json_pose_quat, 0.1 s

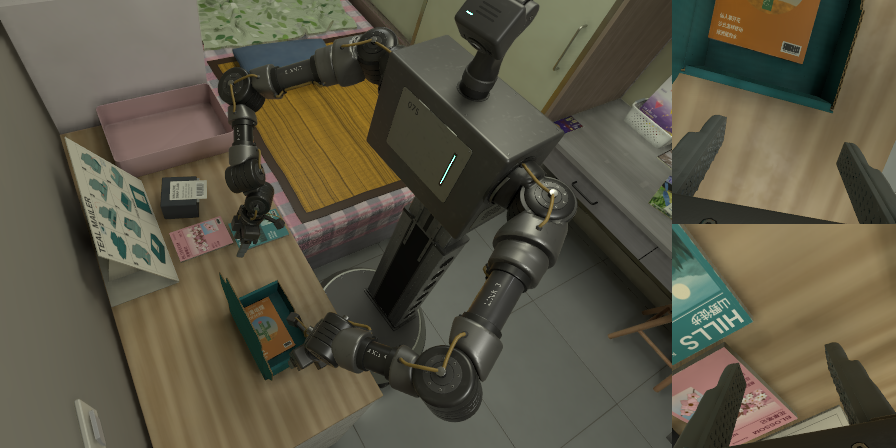R 473 -251 78, 33 -2 -95, 35 93 10, 60. L 487 155 136, -1 -21 -98, -100 0 1, 84. Base. Camera 750 399 1227, -41 -40 -82, -82 56 14
{"right": {"position": [0.473, -0.251, 0.078], "rotation": [0.164, 0.184, 0.969, 0.021], "gripper": 0.060}, "left": {"position": [0.487, 0.155, 0.136], "rotation": [0.075, 0.704, -0.702, 0.071], "gripper": 0.084}, "base": [0.000, 0.000, 0.000]}

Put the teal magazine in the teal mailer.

{"right": {"position": [0.468, -0.301, 0.061], "rotation": [0.198, 0.071, 0.978, -0.004]}}
